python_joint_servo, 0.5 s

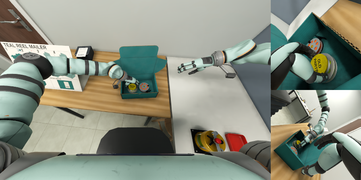R joints 106 90 -122 105 -16 57 44, 440 -261 220, 19 37 -91, -8 93 36, 62, tips 13 2 104, 18 76 105, 3 77 105. L joints 81 42 -97 92 -90 30 149, 465 21 34, 0 0 -100, -16 99 0, 47, tips 13 -10 104, 17 -70 105, 4 -70 105. Torso joints 252. Base. Head 0 53. Camera 126 -2 581, 50 0 -87, 0 -100 0
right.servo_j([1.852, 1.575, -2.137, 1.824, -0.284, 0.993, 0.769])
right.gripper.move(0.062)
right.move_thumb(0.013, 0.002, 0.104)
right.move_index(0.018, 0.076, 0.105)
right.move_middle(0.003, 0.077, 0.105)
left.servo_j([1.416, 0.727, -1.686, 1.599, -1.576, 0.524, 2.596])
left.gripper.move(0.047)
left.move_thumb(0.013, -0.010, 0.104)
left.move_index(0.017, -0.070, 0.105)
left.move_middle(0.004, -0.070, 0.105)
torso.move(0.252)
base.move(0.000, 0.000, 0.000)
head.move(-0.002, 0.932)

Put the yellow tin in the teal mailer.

right.move_middle(0.003, 0.076, 0.105)
left.servo_j([1.408, 0.718, -1.687, 1.587, -1.578, 0.519, 2.593])
left.gripper.move(0.033)
left.move_thumb(0.014, -0.031, 0.101)
left.move_index(0.017, -0.057, 0.103)
left.move_middle(0.005, -0.064, 0.104)
